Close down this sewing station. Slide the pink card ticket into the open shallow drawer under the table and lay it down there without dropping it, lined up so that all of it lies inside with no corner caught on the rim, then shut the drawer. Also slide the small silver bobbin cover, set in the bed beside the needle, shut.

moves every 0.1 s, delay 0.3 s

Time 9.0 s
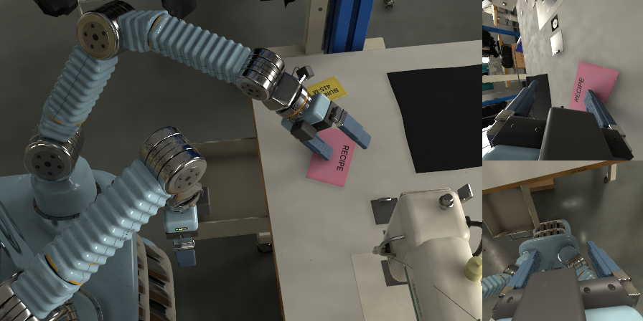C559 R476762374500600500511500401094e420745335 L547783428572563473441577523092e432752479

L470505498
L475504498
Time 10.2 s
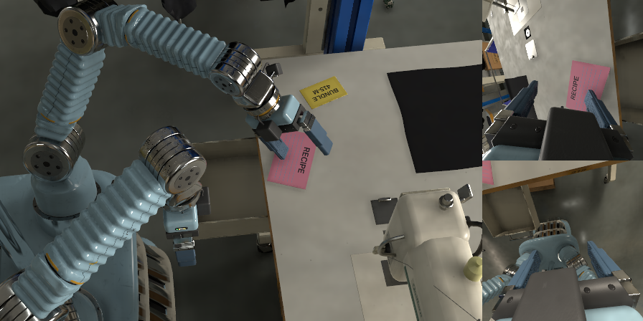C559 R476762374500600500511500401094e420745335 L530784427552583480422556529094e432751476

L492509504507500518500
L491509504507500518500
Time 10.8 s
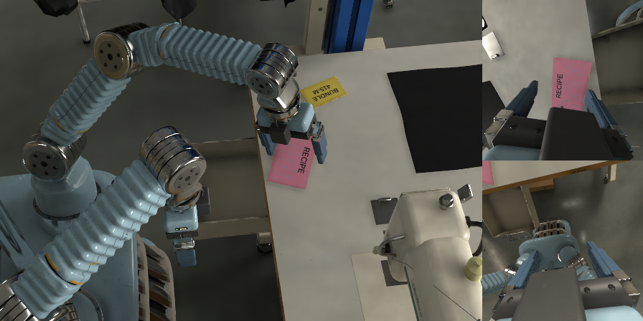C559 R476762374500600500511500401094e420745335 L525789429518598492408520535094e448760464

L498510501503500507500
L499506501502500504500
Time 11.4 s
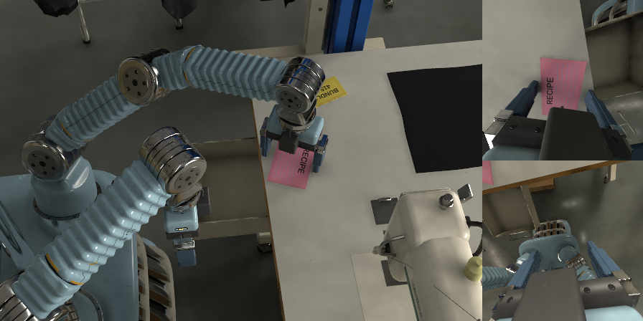C559 R476762374500600500511500401094e420745335 L524794430500600499406500535094e455766458

L499499500500500500479
hold
hold
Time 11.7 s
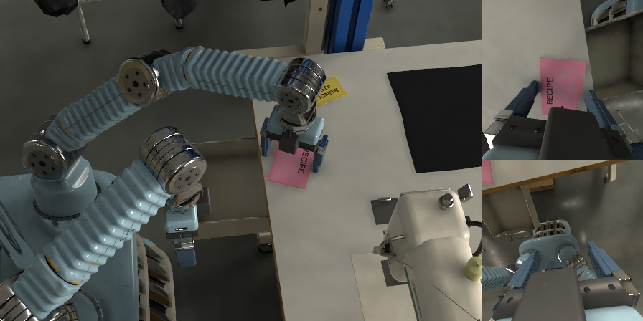C559 R476762374500600500511500401094e420745335 L524794430500600500406500535094e455766458

hold
L497498500
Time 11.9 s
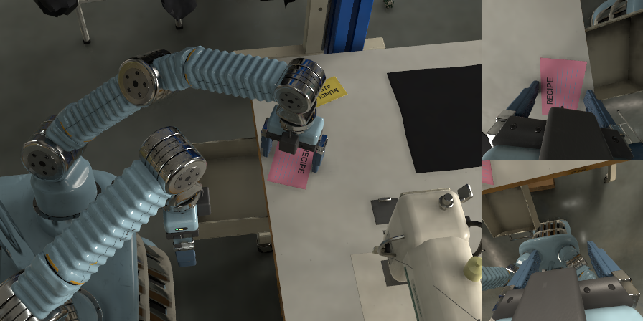C559 R476762374500600500511500401094e420745335 L524794430500600500406500535078e455766458

L493495500
L487493499500497500500
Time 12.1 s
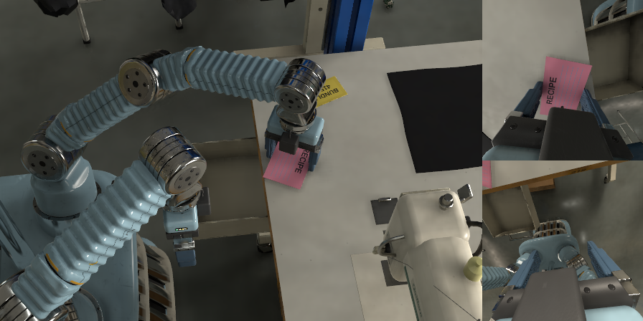C559 R476762374500600500511500401094e420745335 L524794430500600500406500535076e455766458

L480493498500491500500
L472496497500486500500
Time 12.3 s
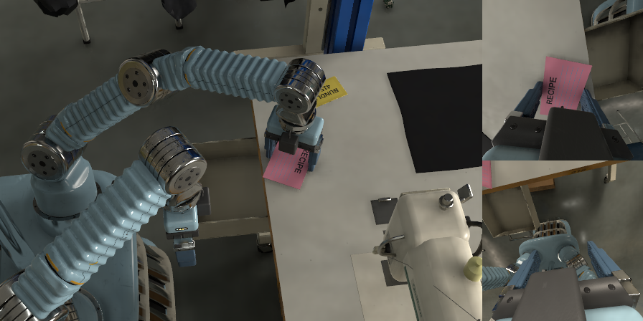C559 R476762374500600500511500401094e420745335 L523794430500600500406500535076e454765459

L466498497500482500500
L463499497500480500500
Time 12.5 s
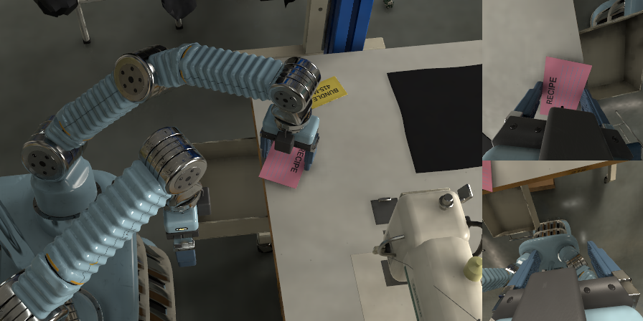C559 R476762374500600500511500401094e420745335 L520793429500600500405500531076e451762461

L461498496500479500500
L463498496499481500500
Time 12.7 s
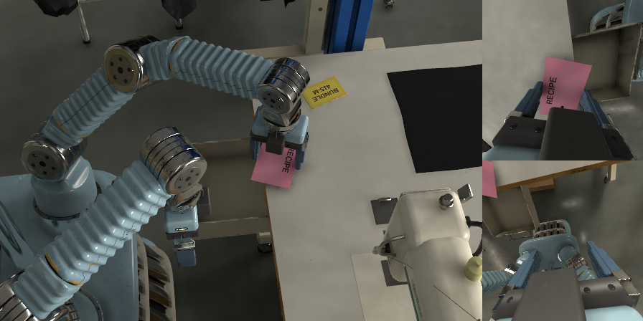C559 R476762374500600500511500401094e420745335 L513793429500600500402500520076e445758464

L465498496499484500500
L469502497500489501500
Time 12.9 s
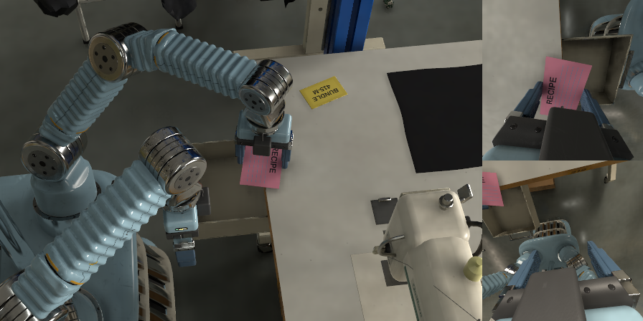C559 R476762374500600500511500401094e420745335 L506793428500600500400500505076e439754467

L474507497
L481512498
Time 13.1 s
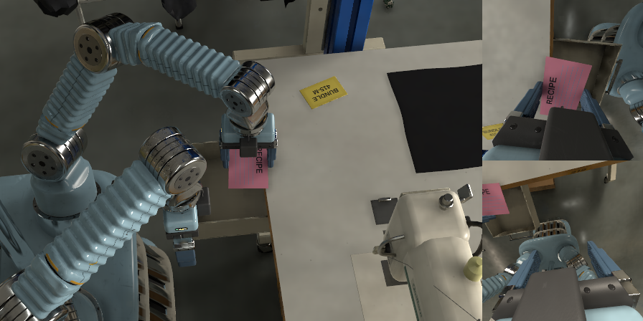C559 R476762374500600500511500401094e420745335 L499793427501600499400501493076e433751470

L489516499
L496514500
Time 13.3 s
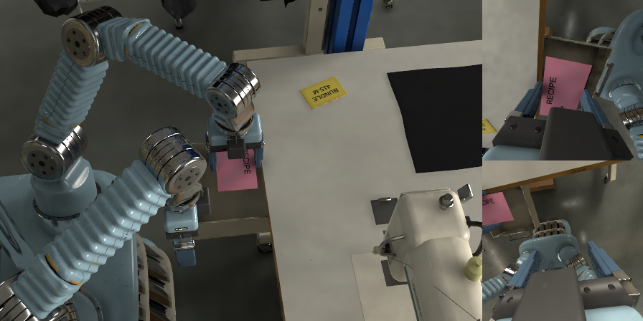C559 R476762374500600500511500401094e420745335 L494794426500600500401500489076e429749471

L499507500
hold
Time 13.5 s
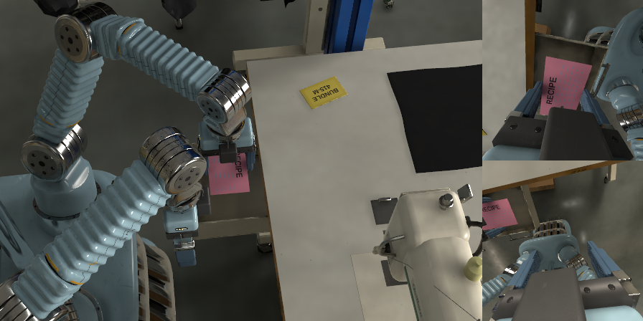C559 R476762374500600500511500401094e420745335 L491798426500600500401500489076e427748472

hold
L499508500
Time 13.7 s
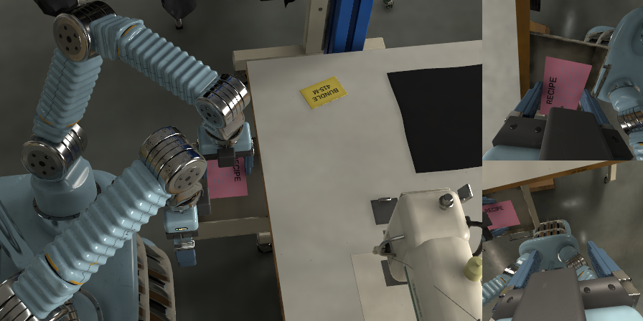C559 R476762374500600500511500401094e420745335 L491800426500600500401500489076e426748472

L499520500
L499534500
L499541499
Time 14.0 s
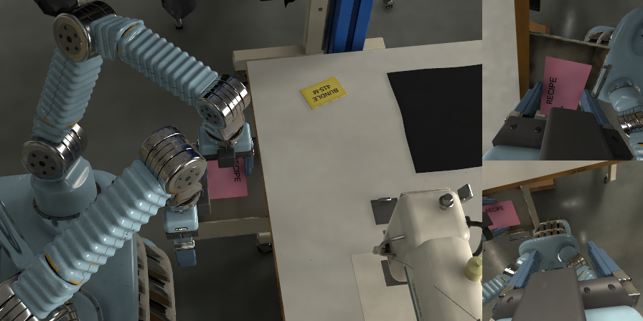C559 R476762374500600500511500401094e420745335 L491800426500600500401500489076e426748472

L499541499
L499536499
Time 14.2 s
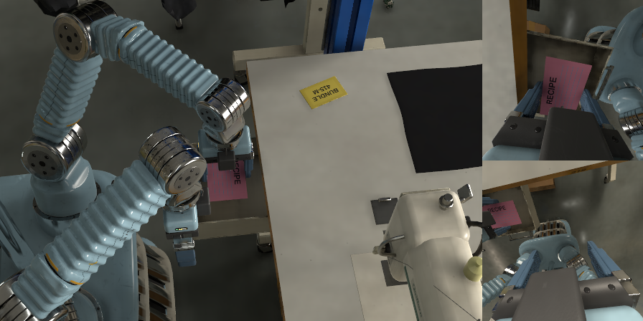C559 R476762374500600500511500401094e420745335 L491805426500600500401500489076e427749473

L499524500
L499514500
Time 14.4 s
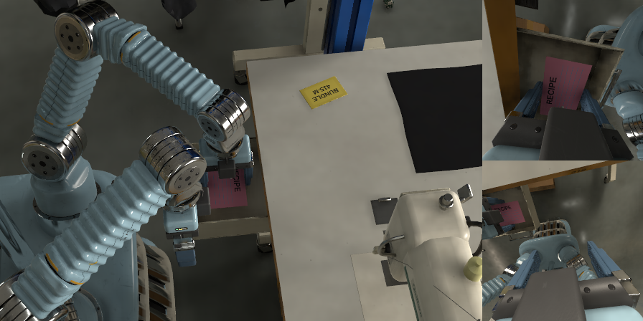C559 R476762374500600500511500401094e420745335 L491814426500600500401500489076e428749473

L499508500
L499506500
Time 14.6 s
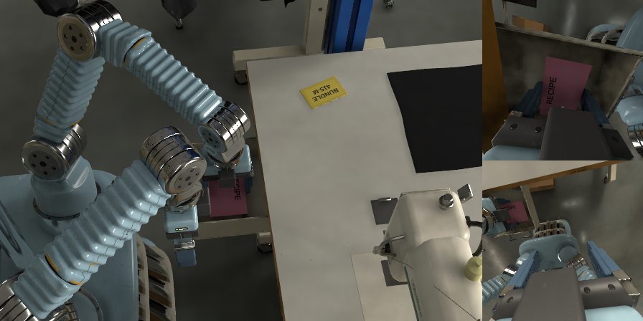C559 R476762374500600500511500401094e420745335 L491821425500600500401500489076e429750473

hold
hold
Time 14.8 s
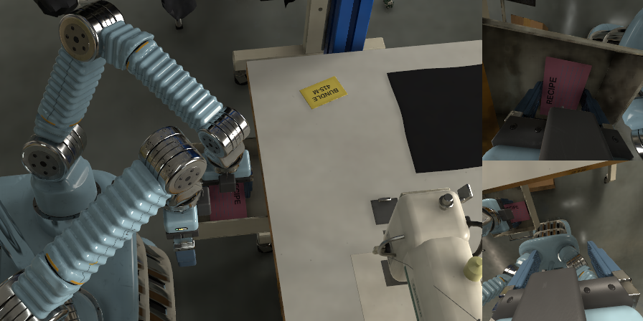C559 R476762374500600500511500401094e420745335 L491823425500600500401500489076e429750473

hold
hold
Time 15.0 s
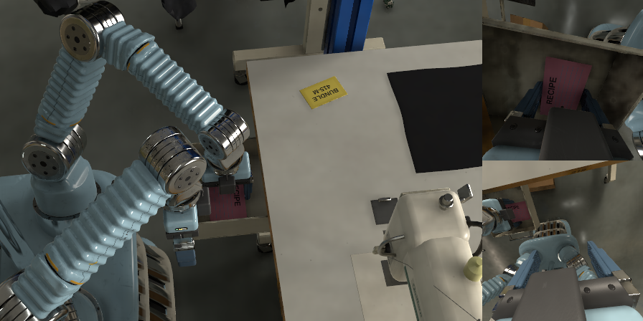C559 R476762374500600500511500401094e420745335 L491825425500600500401500489076e429750473

L499499500500500500509
hold
hold
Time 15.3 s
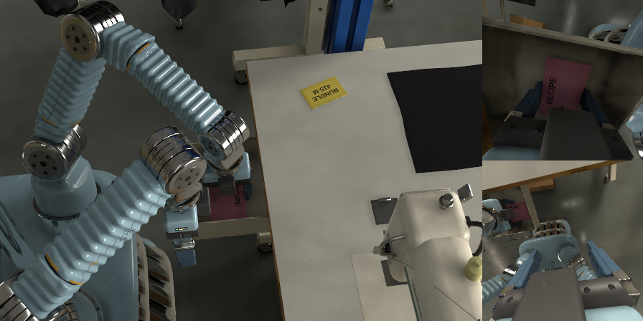C559 R476762374500600500511500401094e420745335 L491825425500600500401500489076e429750473

hold
hold
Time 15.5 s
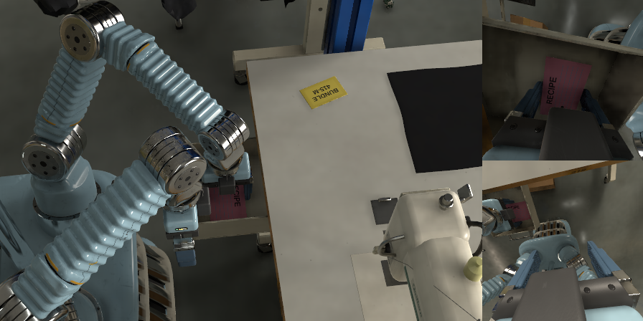C559 R476762374500600500511500401094e420745335 L491825425500600500401500489085e429750473

L500495500
L500489500
L500478500
L500468500
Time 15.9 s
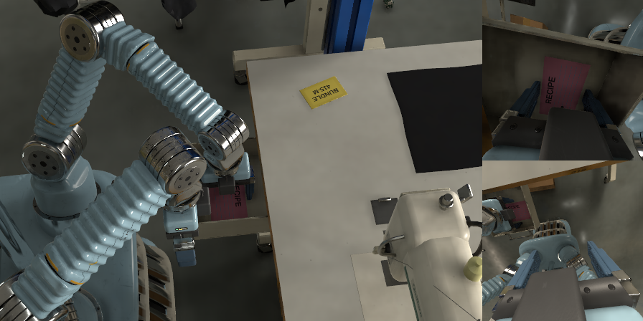C559 R476762374500600500511500401094e420745335 L491825425500600500401500489084e429750473

L500459500
L499456500
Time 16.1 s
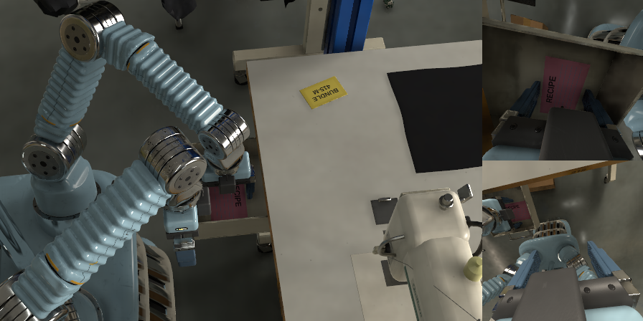C559 R476762374500600500511500401094e420745335 L491822425500600500401500489085e428749473

L492463500
L484474499
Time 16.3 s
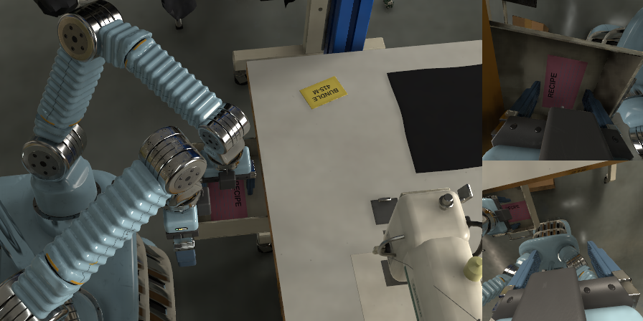C559 R476762374500600500511500401094e420745335 L491816425500600500401500489085e427749473

L469486498
L457494496
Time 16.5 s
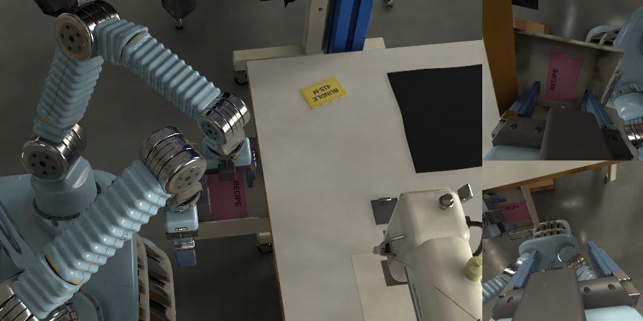C559 R476762374500600500511500401094e420745335 L491807425500600500401500489085e426748473

L446498496
L442499495
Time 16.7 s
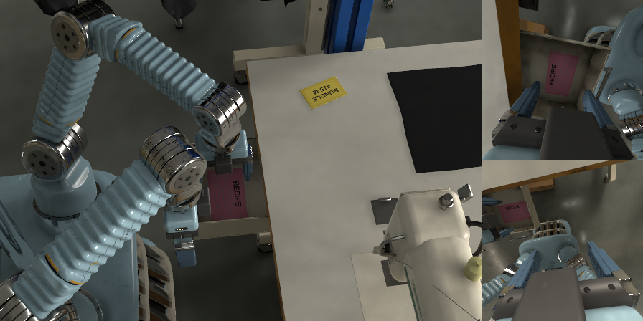C559 R476762374500600500511500401094e420745335 L487803425500600500401500489085e422747474

L439498495
L440499495
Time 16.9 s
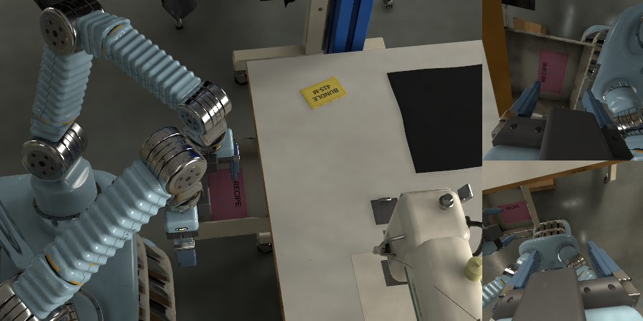C559 R476762374500600500511500401094e420745335 L478803424500600500401500489085e415745476

L448504496
L459512496
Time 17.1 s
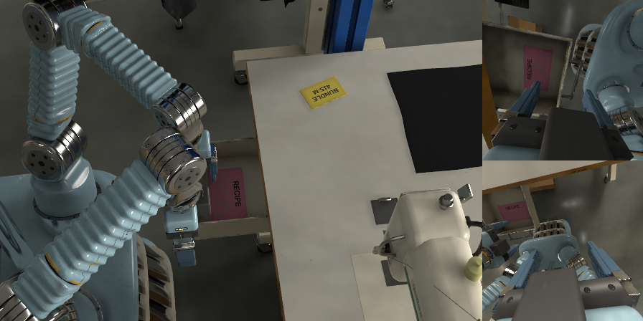C559 R476762374500600500511500401094e420745335 L467803423501600500401501489085e406744478

L474523497
L484532499
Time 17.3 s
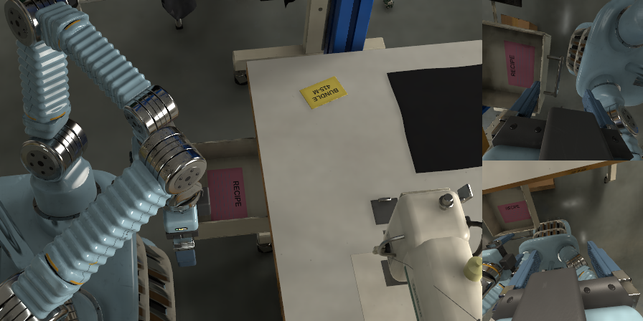C559 R476762374500600500511500401094e420745335 L455803422501600500401501489085e398744480

L494534500
L500530501
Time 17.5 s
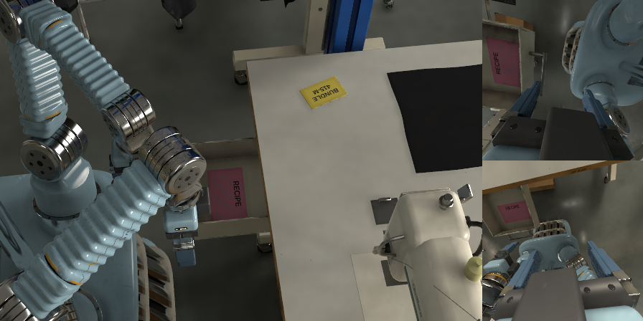C559 R476762374500600500511500401094e420745335 L448806421500600500401500489085e395744481

L507519501
L513509502
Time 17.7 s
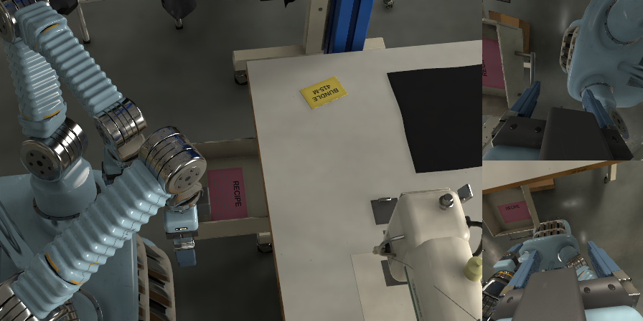C559 R476762374500600500511500401094e420745335 L446813421500600500401500489085e395744481

L521502502
L527500503
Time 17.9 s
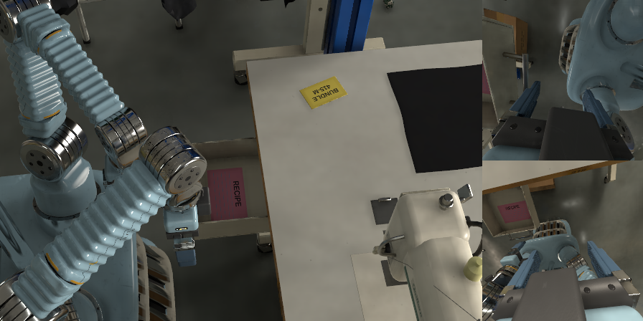C559 R476762374500600500511500401094e420745335 L447819421500600500401500489085e396744481

L537499504
L544499505
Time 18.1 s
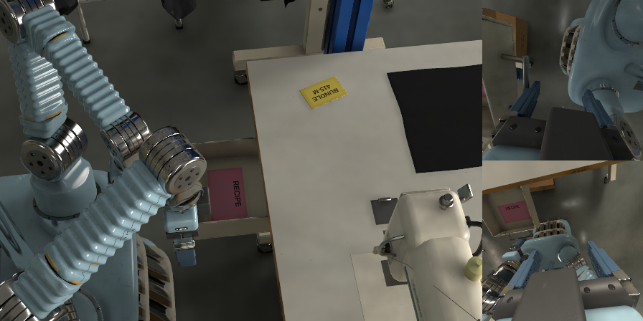C559 R476762374500600500511500401094e420745335 L450820422500600500401500489084e399744480

L548499505
L549499505
